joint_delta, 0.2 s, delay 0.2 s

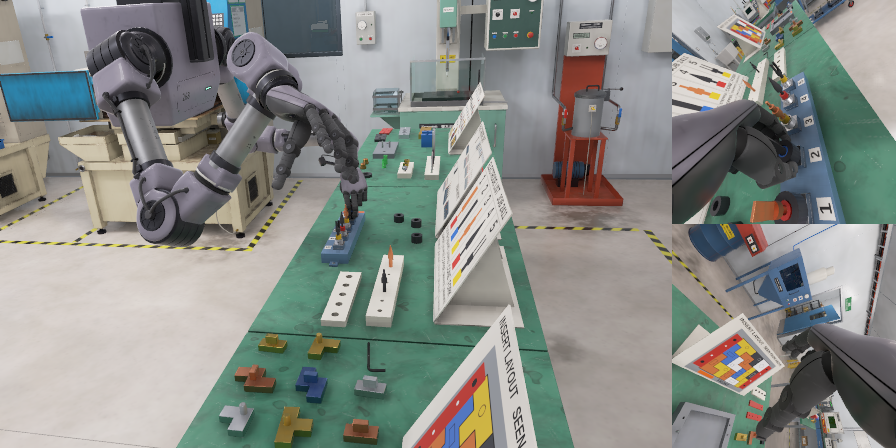R joints 25 32 122 -7 -104 -2, 483 -506 443, 2 -58 -82, 95 -23 19, 96, tips 15 -12 123, 26 105 124, 5 106 125, -16 106 122, -40 102 103. L joints -8 33 105 65 -77 -65, 371 333 64, 1 1 -100, -33 94 1, 26, tips 16 -29 124, 23 -70 125, 5 -68 125, -11 -40 61, -27 -38 56. Torso joints 613. Base. Camera 670 -1210 666, -20 90 -38, 98 19 -6

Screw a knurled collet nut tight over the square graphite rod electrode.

R500501500502500501500 L406472580318671835503t500502500i500498500m500498499r500500502l500500502 B500500500
